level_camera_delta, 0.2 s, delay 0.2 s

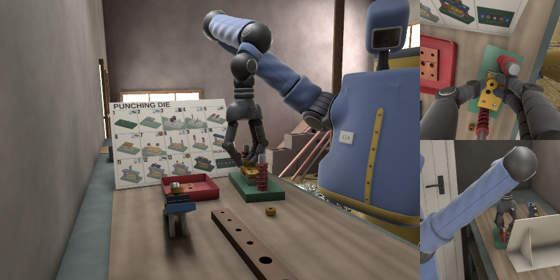R 97 189 831, 1 100 -1, 92 0 39, 12, tips 0 -18 176, 15 18 178, -15 16 177. Camera 281, 0 15 99, 100 3 0

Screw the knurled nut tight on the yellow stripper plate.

R500500502501578500488t500521490i500482493m500484494
